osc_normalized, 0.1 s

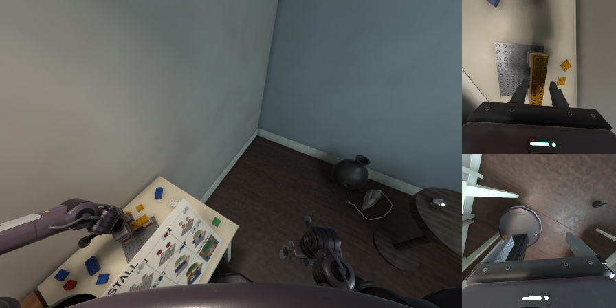R 242 -250 117, 0 0 -100, 0 -100 0, 110. L 359 423 104, 22 17 -96, 76 59 28, 45. Base. Camera 132 1 805, 67 -1 -75, -2 -100 0

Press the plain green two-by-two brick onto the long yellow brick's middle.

[0.000, 0.000, 0.000, 0.000, 0.000, 0.000, -1.00, -0.080, 0.042, 0.051, -0.014, 0.012, 0.023, 0.19, 0.000, 0.000, 0.000]
